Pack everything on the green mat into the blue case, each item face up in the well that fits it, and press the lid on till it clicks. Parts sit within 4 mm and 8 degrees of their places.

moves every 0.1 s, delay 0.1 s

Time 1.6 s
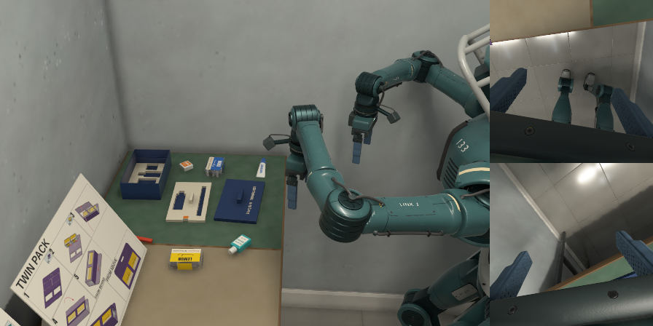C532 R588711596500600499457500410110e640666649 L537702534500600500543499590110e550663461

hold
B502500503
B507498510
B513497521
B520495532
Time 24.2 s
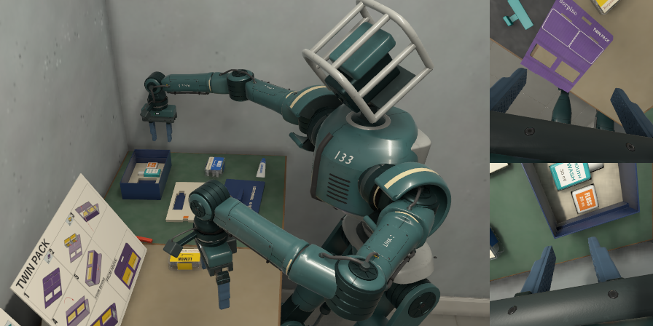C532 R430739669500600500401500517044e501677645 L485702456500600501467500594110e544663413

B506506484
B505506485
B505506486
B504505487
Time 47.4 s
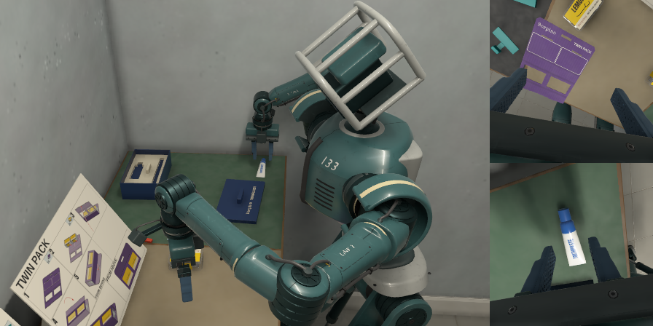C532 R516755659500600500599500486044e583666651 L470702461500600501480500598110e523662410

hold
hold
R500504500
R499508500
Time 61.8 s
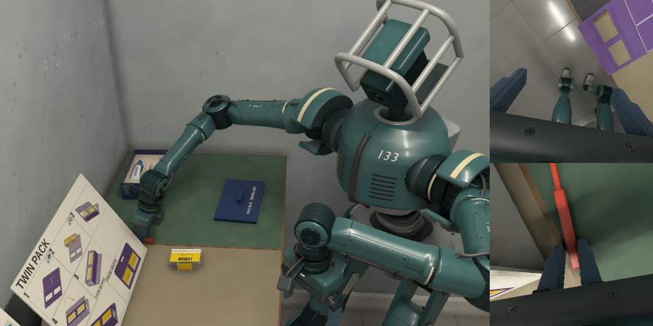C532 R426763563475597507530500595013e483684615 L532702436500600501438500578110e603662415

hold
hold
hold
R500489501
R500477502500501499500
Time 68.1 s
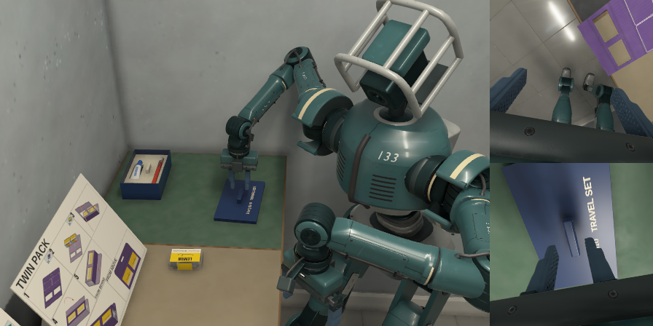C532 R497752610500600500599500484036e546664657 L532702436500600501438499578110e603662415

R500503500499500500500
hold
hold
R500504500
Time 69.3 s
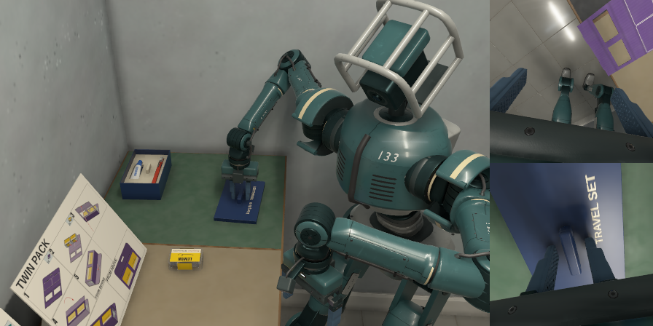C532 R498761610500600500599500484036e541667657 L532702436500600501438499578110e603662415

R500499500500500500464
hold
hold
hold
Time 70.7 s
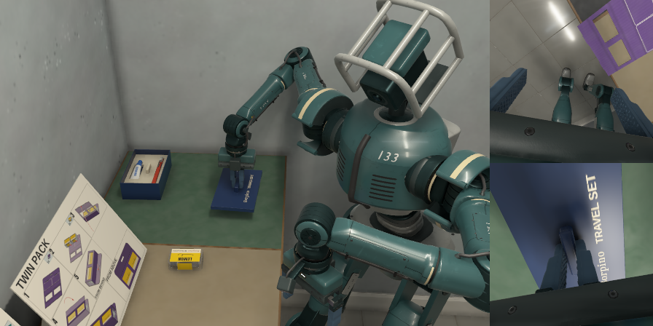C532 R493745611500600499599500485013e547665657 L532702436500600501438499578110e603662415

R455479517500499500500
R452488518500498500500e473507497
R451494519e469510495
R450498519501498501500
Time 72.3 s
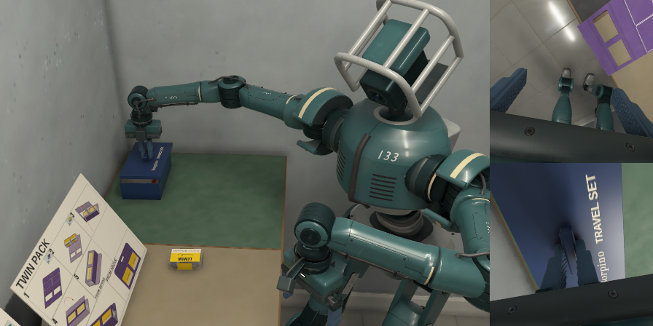C532 R418741641500600499600500493013e491677628 L532702436500600501438500578110e603662415

R500506501
R500502500
hold
hold
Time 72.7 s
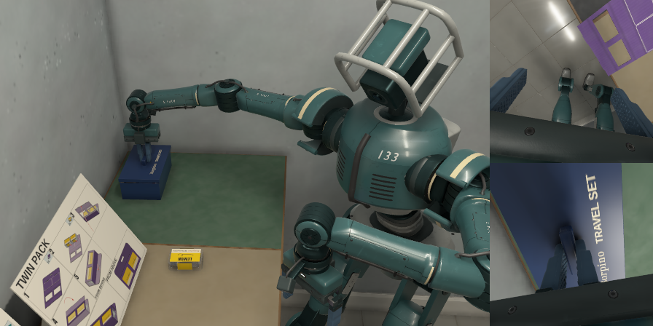C532 R417743641500600500600500493013e491678628 L532702436500600501438500578110e603662415

R500500500
R500501500
R500503500500499500500
R499504500
R499506500
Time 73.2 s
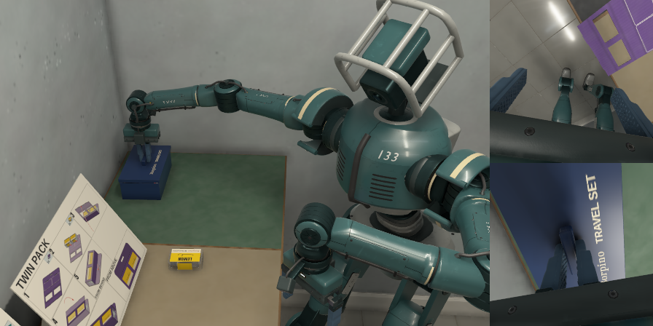C532 R417744641500600500600500494013e490678627 L532702436500600501438500578110e603662415

R500507500
R501506500
R500504500
R500501500
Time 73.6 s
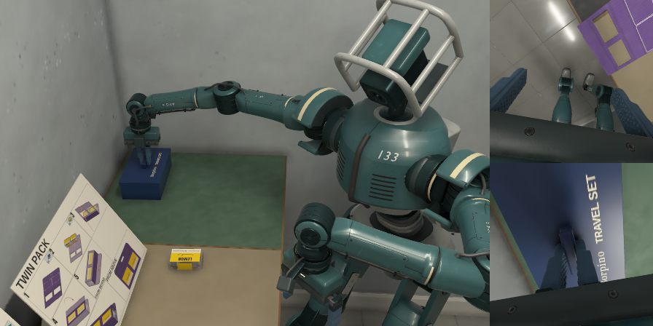C532 R417746641500600500600500494013e490679627 L532702436500600501438500578110e603662415

hold
hold
R500505500
R500508500
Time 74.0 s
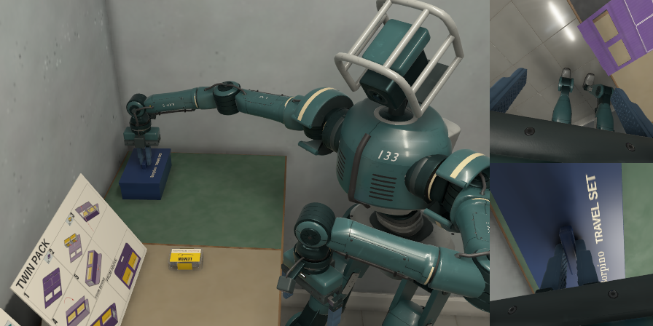C532 R417747641500600499600500494013e490679627 L533702436500600501438499578110e603662415

R500511500
R500513500
R500513500
R500512500
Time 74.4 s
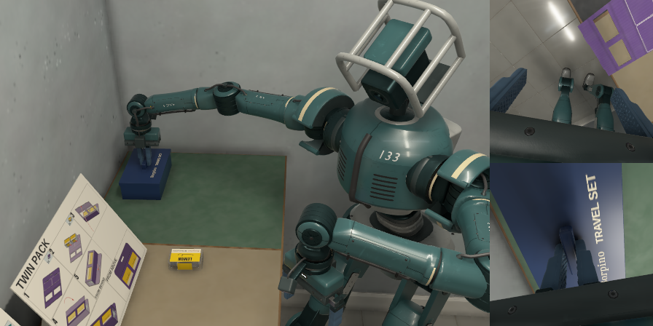C532 R417747641499600499600501494013e489679626 L533702436500600501438499578110e603662415

R500507500
R500502500
R500498500
R500495500
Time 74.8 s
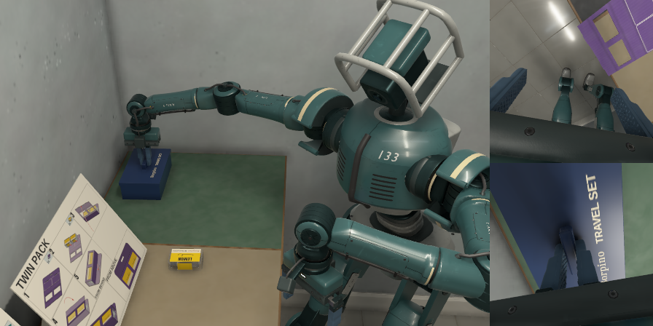C532 R417747641500600499600500494013e490679627 L532702436500600501438500578110e603662415

R501494500
hold
hold
hold
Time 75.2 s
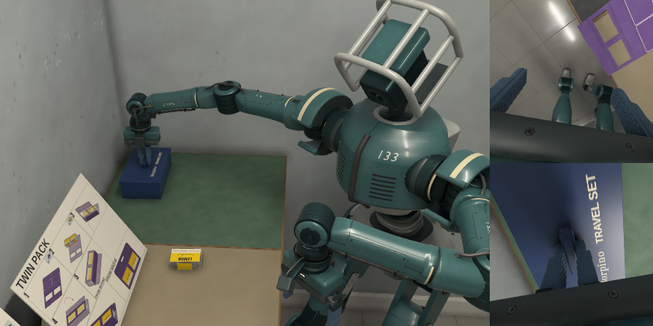C532 R417746641500600499600500494013e490679627 L532702436500600501438500578110e603662415

R500501500
R500503500500500500510
R500502499500500500507
hold
hold
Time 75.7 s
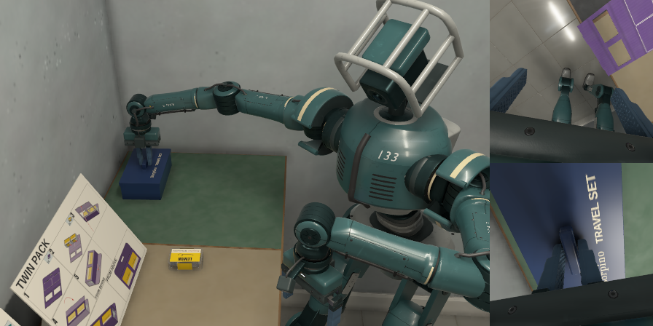C532 R417747641500600499600500494020e490679627 L532702436500600501438499578110e603662415

R500500501500500500510
R500495500
R500487500500500500536
R501476500
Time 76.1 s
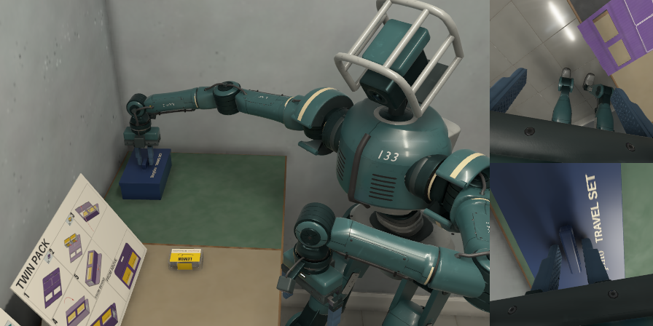C532 R417745641500600499600500494034e490678628 L532702436500600501438500578110e603662415

R503467499
R506463497
R509463495
R512470494
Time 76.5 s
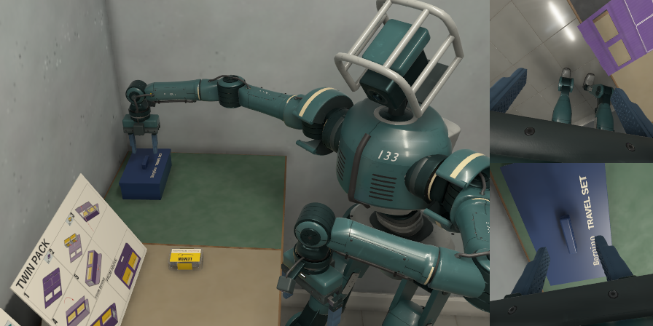C532 R419730640500600500600500494059e494674633 L532702436500600501438500578110e603662415

R512478493
R510487495
R506494496
hold
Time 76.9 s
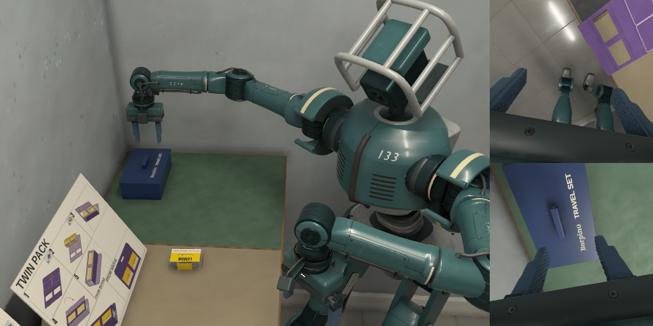C532 R423722638500600500600500494059e499673637 L532702436500600501438500578110e603662415

hold
hold
hold
hold
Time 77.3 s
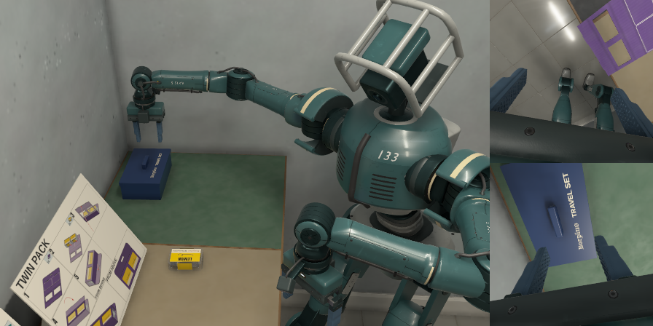C532 R424722637500600500600500494059e499673637 L532702436500600501438500578110e603662415

hold
hold
hold
hold
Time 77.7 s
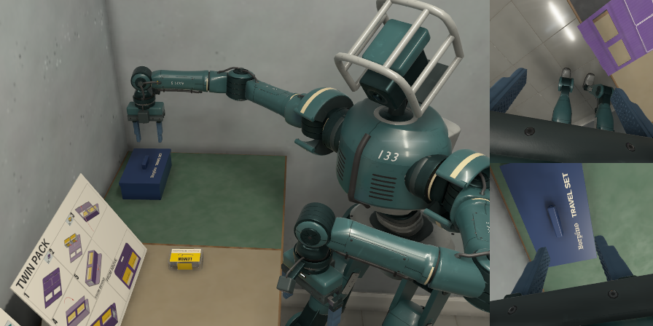C532 R424722637500600500600500494059e499673637 L532702436500600501438500578110e603662415

done
